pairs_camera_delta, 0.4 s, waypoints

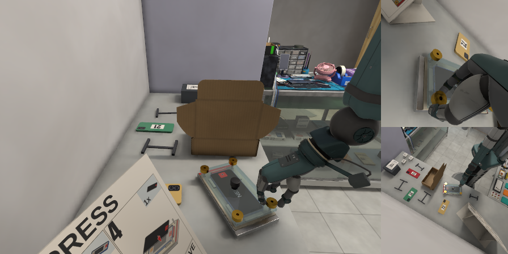R 195 177 505, -1 87 49, -99 -8 13, 13, tips 16 27 124, 15 66 126, 6 45 71. Base. Camera 452, 1 -87 -49

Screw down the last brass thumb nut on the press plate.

position x=+0 y=+0 z=+0 rotation rx=-0.1 ry=+0.0 rz=+0.0 grip=-3 thumb thumb_x=-17 thumb_y=+3 thumb_z=+0 index index_x=+15 index_y=-4 index_z=+0 middle middle_x=+0 middle_y=+0 middle_z=+0 | base forward=+0 left=+0 turn_left=+0.0
